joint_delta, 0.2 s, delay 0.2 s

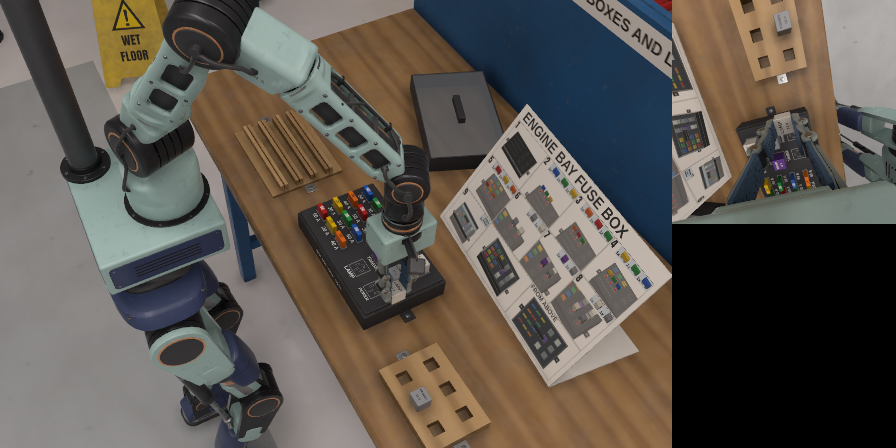R joints 69 28 28 118 -21 38 -118, 325 -304 133, 0 0 -100, -100 -1 0, 27. Torso joints 428. Base. Camera -72 -873 1156, 28 56 -78, 89 -45 -1

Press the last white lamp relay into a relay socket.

R433447509618505434594473 B500500500
